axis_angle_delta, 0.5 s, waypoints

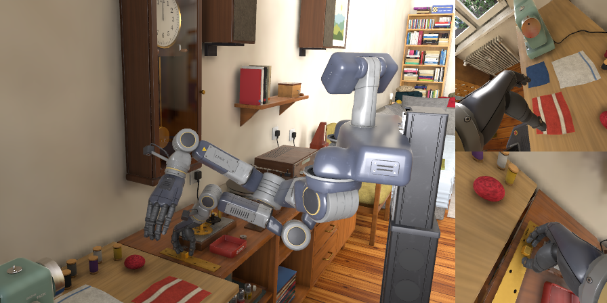R 585 -53 28, -8 4 -100, 97 -23 -9, 35, tips 15 22 125, 24 72 125, 6 71 125, -10 40 66, -22 39 59. L 533 211 248, 12 -11 -99, 3 -99 11, 96, tips 15 12 123, 21 -106 124, 4 -106 125, -13 -107 122, -28 -104 102. Base. Camera -1 1128 709, 34 -91 -24, -94 -35 2

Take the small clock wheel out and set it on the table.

right position: 0.0 -4.4 9.2; rotation: -0.27 -0.91 0.32 9.1; gripper: 2.2; thumb: 0.0 1.1 -0.2; index: -0.1 -0.6 0.0; middle: 0.1 -0.5 0.0; ring: 0.0 0.0 -0.1; little: 0.0 0.0 0.0
left position: 0.0 0.0 0.0; thumb: 0.0 0.0 0.0
base: 0.0 0.0 0.0
